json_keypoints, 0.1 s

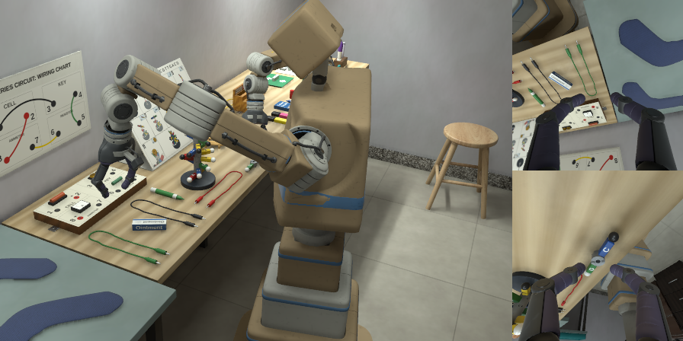R 252 -341 49, -7 37 -93, -98 -18 0, 37, tips 0 -27 146, 0 27 146. L 467 297 241, 18 -10 -98, 49 87 0, 38, tips 0 28 146, 0 -27 147. Base. Camera -47 1312 910, 15 -86 -49, -98 -19 3
{"right": {"points": [260.8, -385.3, 160.6, 280.5, -336.0, 49.3, 224.2, -346.5, 49.4], "thumb": [0.0, -27.0, 145.9], "index": [0.0, 26.8, 146.4]}, "left": {"points": [446.1, 308.9, 358.8, 481.4, 321.9, 241.3, 453.0, 271.5, 241.4], "thumb": [0.0, 27.5, 145.7], "index": [0.0, -26.9, 146.5]}, "base": [0.0, 0.0, 0.000]}

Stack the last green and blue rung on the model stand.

{"right": {"points": [258.5, -377.0, 138.1, 278.8, -327.5, 26.9, 222.3, -338.0, 26.8], "thumb": [0.0, -27.2, 146.0], "index": [0.0, 26.9, 146.3]}, "left": {"points": [446.3, 309.0, 358.7, 481.6, 321.8, 241.2, 453.1, 271.4, 241.4], "thumb": [0.0, 27.0, 145.7], "index": [0.0, -27.6, 146.5]}, "base": [0.0, 0.1, 0.000]}
